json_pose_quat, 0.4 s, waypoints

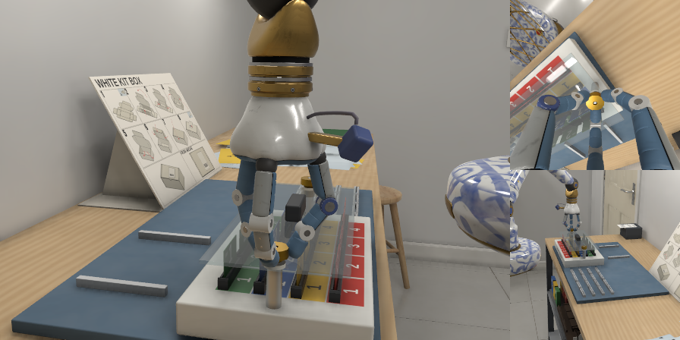R 439 362 121, 0 0 -100, 91 41 0, 21, tips 0 -18 145, 16 9 145, -16 10 146. Base. Camera 360 818 298, 21 -95 -21, -97 -22 2
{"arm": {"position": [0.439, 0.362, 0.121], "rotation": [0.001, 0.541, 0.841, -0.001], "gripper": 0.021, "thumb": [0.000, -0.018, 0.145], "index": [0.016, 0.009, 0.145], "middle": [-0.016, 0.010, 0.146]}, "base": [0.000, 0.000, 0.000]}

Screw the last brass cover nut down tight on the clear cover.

{"arm": {"position": [0.438, 0.360, 0.118], "rotation": [0.001, 0.864, 0.504, -0.007], "gripper": 0.006, "thumb": [0.000, -0.004, 0.139], "index": [-0.002, 0.000, 0.135], "middle": [0.000, -0.004, 0.135]}}
